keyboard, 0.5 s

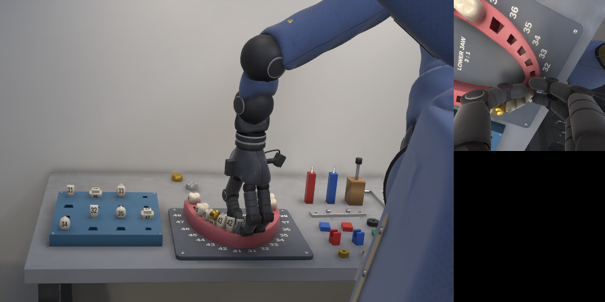R 72 575 1326, 0 100 1, 46 1 -89, 5, tips 0 -16 159, 15 9 159, -15 15 160. Base. Camera 1420, 2 30 95, 100 -7 0

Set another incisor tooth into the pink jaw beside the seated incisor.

> a3 r25 w1 z6 thumb 0 -7 2 index 0 4 0 middle 0 7 2
